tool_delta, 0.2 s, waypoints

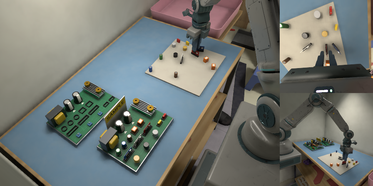R 225 714 889, 0 100 0, 74 0 67, 15. Base. Camera 774, -5 76 65, 100 6 0

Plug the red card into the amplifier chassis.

R500500514 B500500500
